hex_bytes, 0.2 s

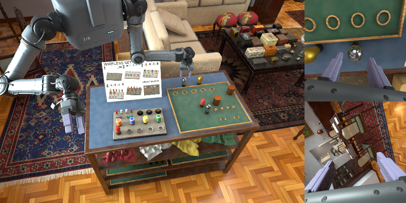R -314 736 488, 24 47 -85, 14 85 51, 94. L 260 1094 1234, 0 100 0, -100 0 9, 55. Base. Camera 2030, 0 75 66, 100 0 0

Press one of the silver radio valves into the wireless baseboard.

8008008008008008000007F180282A80080080069D800800800
